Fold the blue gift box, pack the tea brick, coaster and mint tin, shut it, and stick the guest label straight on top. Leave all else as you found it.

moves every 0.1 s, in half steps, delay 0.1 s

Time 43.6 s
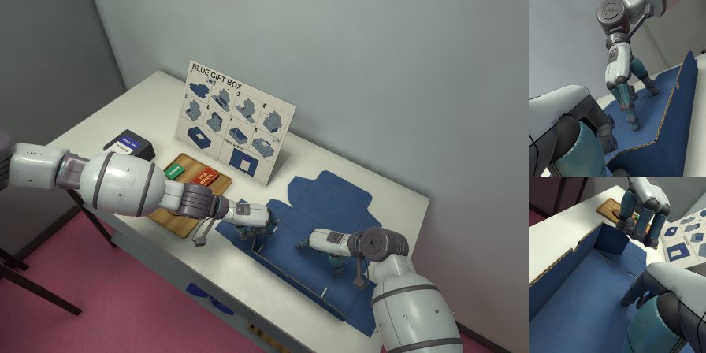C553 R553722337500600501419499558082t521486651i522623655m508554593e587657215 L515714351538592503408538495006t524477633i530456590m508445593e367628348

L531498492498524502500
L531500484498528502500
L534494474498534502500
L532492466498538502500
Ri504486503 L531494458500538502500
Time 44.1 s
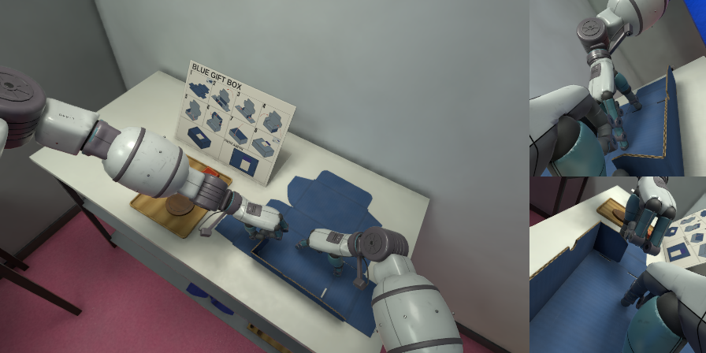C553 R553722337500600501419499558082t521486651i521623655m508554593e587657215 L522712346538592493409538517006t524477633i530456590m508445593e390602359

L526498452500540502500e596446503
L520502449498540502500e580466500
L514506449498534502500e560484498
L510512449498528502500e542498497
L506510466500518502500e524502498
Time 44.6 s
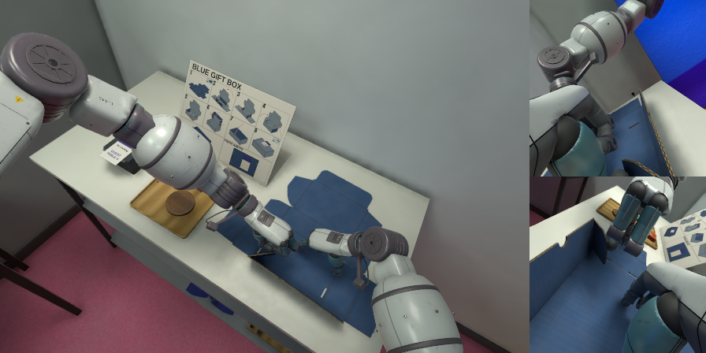C553 R553722337499600501419499558082t521486651i522623655m508554593e587657215 L526711333533592481419538545006t524477633i530456590m508445593e412590360

L505506488e510502499
L504504500498502502500e504502500
R503546492 Le502500500
hold
hold
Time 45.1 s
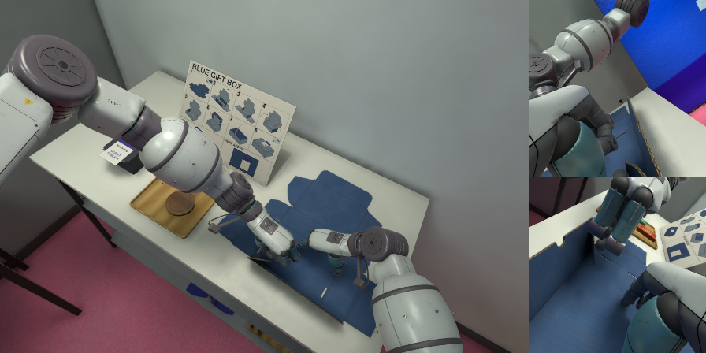C553 R553722337499600501419499558082t521486651i522623655m508554593e587657215 L526712328531593479423538552005t524476633i530456590m508445593e415590359

hold
L502506502
Rt498510502 L504508500
hold
L504506502
hold
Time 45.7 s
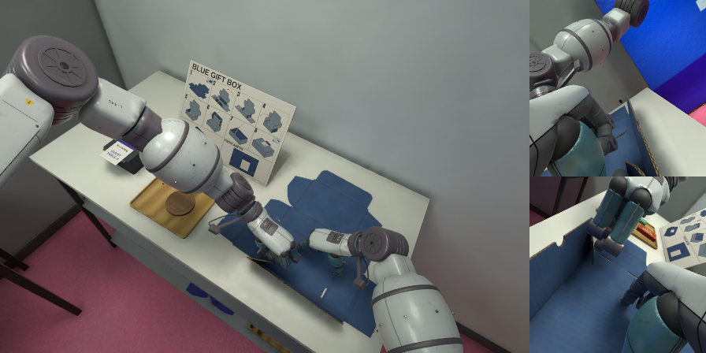C553 R553722337500600501419499558082t521486651i522623655m508554593e587657215 L527712328531593478423538552005t524476633i530456590m508445593e415590359

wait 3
L498478496505500510500e500462500
L489454485511500517500
L470452466511500515500
L450480448507500511500
R501546492t497509502 L441508450
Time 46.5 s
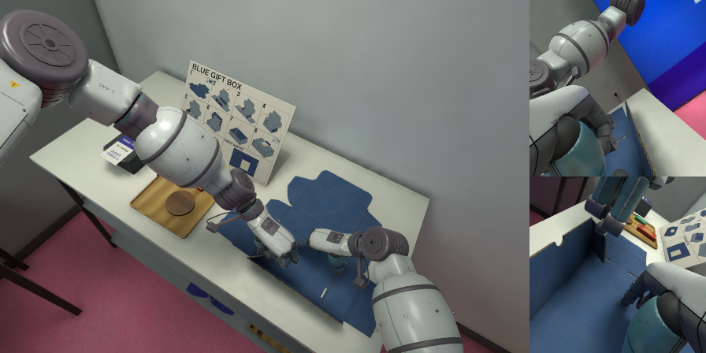C553 R553722337500600501419499558082t521487651i522623655m508554593e587656215 L523704325524596484421529554005t524476633i530456590m508445593e415579359

Ri503485503 L449524462
L465546483
L484556505
L504542526
L519520541
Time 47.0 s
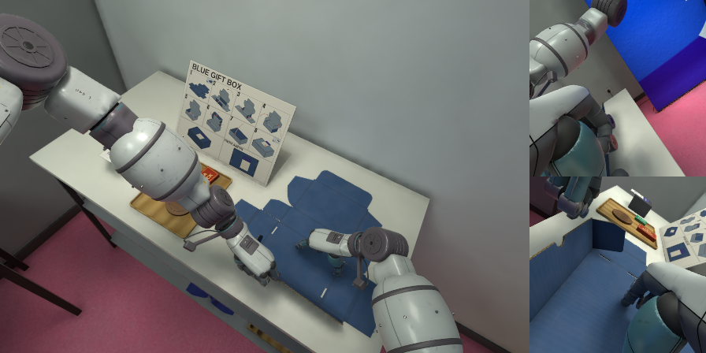C553 R553722337499600501419499558082t520486651i521622655m508554593e587657215 L511711316522597486420526554005t524476633i530456590m508445593e405584360

L527504548
Rt498510502 L523502546
L502498534
L471498520
L435496515e434492499
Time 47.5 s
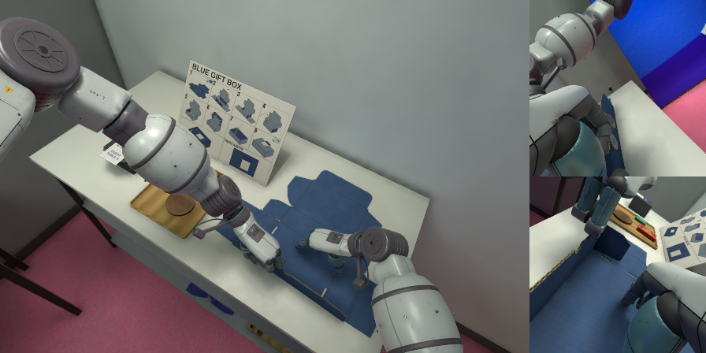C553 R553722337499600501419499558082t521486651i521623655m508554593e587657215 L514713326522597486420526554005t524476633i530456590m508445593e410583359

L414496522500500502500e406498497
L422502547504500506500e422496496
Ri504486503 L445514572507502513500e462494497
L471520594509502519500e500490500
Rt499509502 L484526605510500523500e522490502
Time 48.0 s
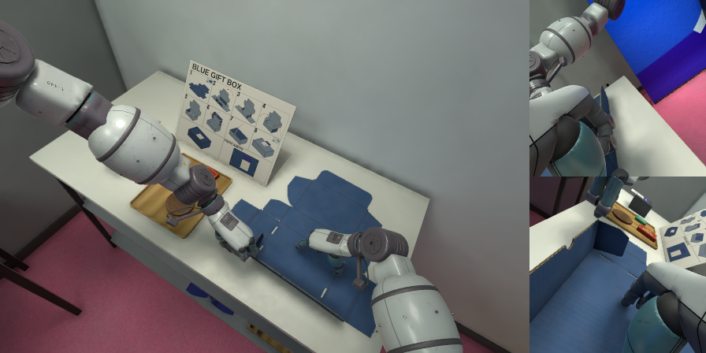C553 R553722337500600501419499558082t520486651i521623655m508554593e587657215 L496712335519598489419522555005t524476633i530456590m508445593e392582359

L488530607512500523500e534496502
L488530609514500523500e534504502
L486530609514500523500e530512502
L489532601515500521500e528522502
L493538574511500515500e518532503
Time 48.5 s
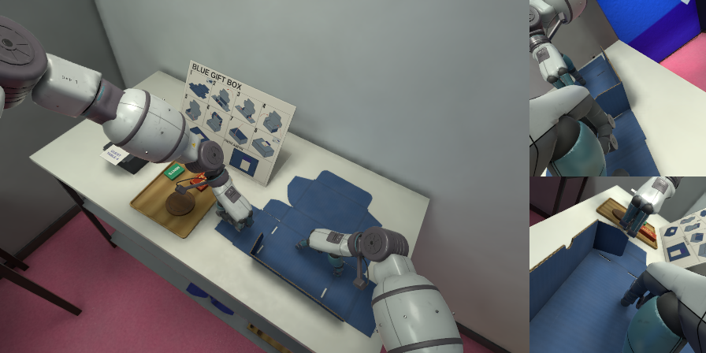C553 R553722337500600501419499558082t521486651i522623655m508554593e587657215 L491718362500600499417500556005t524476633i530456590m508445593e398583359

L499542540507500509500e508538503
L501534514e504528502
L505512508502498502500e502508500
Rt499509502 Le502498500
hold
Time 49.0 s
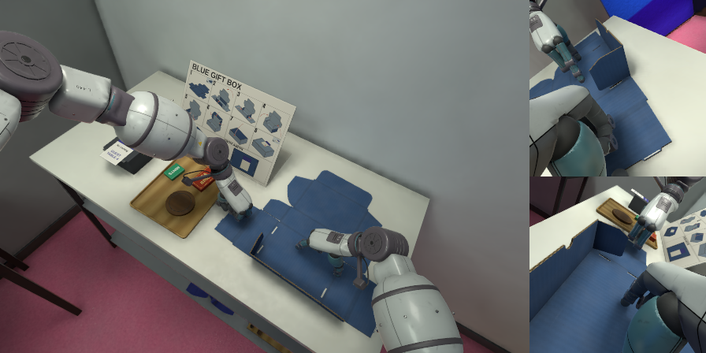C553 R553722337500600501419499558082t521486651i522623655m508554593e587657215 L489725373493600505418491556005t524476633i530456590m508445593e400590360

hold
hold
hold
hold
hold
Ri503486503
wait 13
Rt498509502
hold
hold
hold
hold
hold
hold
hold
hold
hold
hold
hold
L502508504
L500512504
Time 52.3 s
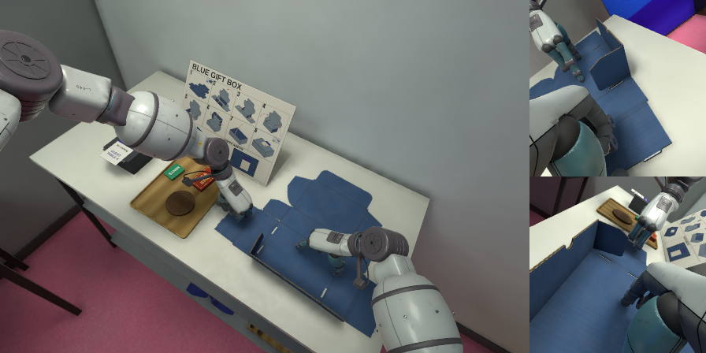C553 R553722337500600501419499558082t521486651i522623655m508554593e587657215 L489725373493600505417491556005t524476633i530456590m508445593e400590360

L500516504
L500516504e494516500
L502516504e492518499
L500516506e492518499
L502504504
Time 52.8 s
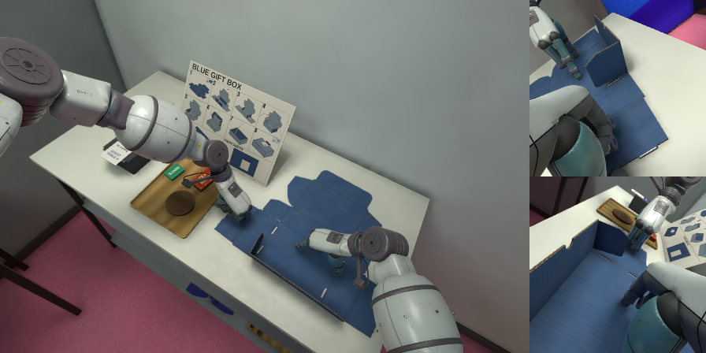C553 R553722337500600501419499558082t521486651i521623655m508554593e587657215 L489728373493600505417491556005t524476633i530456590m508445593e399593360

hold
Ri504486503
hold
L504504504
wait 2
Rt499509502
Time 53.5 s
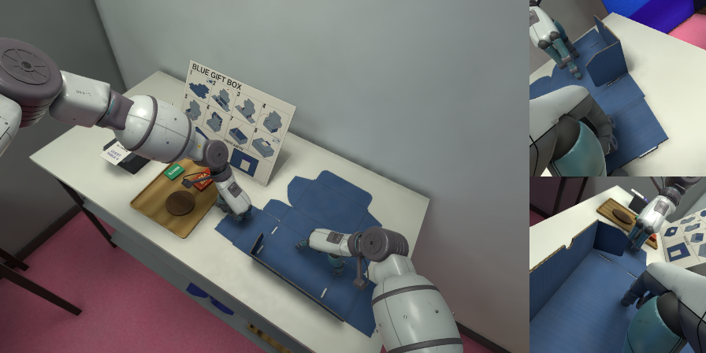C553 R553722337500600501419499558082t521486651i522623655m508554593e587657215 L489727373493600505417491556005t524476633i530456590m508445593e399593360

L504504502
L506504500
L510504499
L512506497
L514506497
L512506497e500510500
L512504495
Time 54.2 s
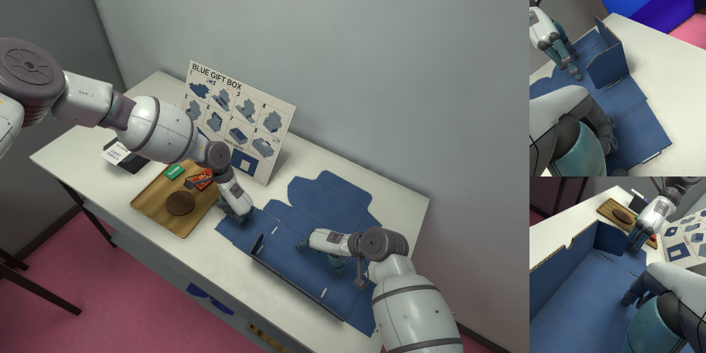C553 R553722337500600501419499558082t521486651i522623655m508554593e587657215 L490728372493600505417491556005t524476633i530456590m508445593e400593360

L502504504e502498500
hold
hold
hold
hold
